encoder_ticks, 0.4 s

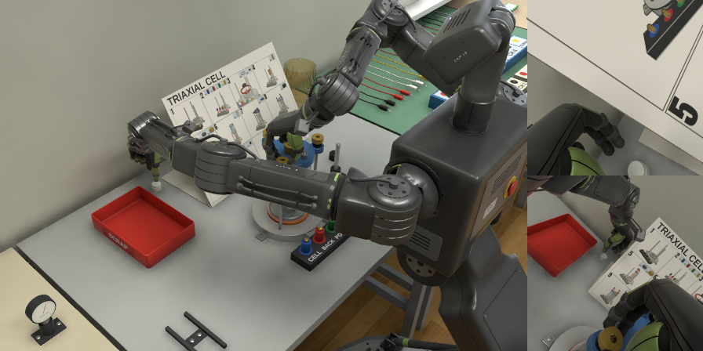R joints 115 -5 -89 107 76 -91 103, 349 139 227, 2 -1 -100, 99 16 2, 19, tips 13 29 124, 24 63 125, 5 63 125, -10 42 56, -22 42 51. L joints 91 23 -114 38 124 -43 -26, 707 227 61, -1 1 -100, -87 50 1, 35, tips 15 -22 125, 24 -72 125, 6 -71 125, -10 -40 66, -22 -39 60. Torso joints 364. Base. Camera -287 909 965, 53 -59 -62, -74 -67 1
3351,1991,1039,3265,2912,1007,3221,19,13,29,124,24,63,125,5,63,125,-10,42,56,-22,42,51,3085,2315,753,2480,3464,1563,1754,35,15,-22,125,24,-72,125,6,-71,125,-10,-40,66,-22,-39,60,364,0,0,2048

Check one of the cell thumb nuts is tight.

3364,1976,1032,3247,2934,988,3261,4,21,61,110,21,45,118,5,47,117,-11,42,57,-21,41,52,3085,2315,753,2480,3464,1564,1755,35,15,-22,124,24,-72,125,6,-72,125,-10,-40,66,-21,-39,60,364,0,0,2048
